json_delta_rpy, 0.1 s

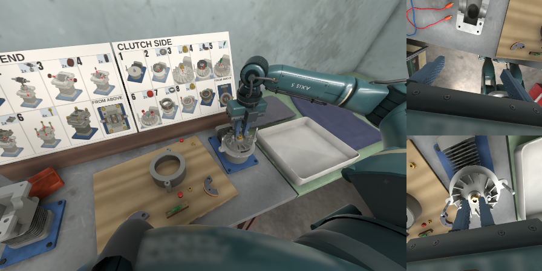R 427 -299 937, 0 0 -100, -12 -99 0, 19. L 299 330 1127, 0 0 -100, 0 -100 0, 110. Base. Camera 105 -30 1310, 66 -27 -70, -37 -93 0

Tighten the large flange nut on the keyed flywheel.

{"right": {"position": {"x": -0.2, "y": 0.0, "z": -4.2}, "rotation": {"roll": 0.0, "pitch": 0.1, "yaw": 0.5}}}
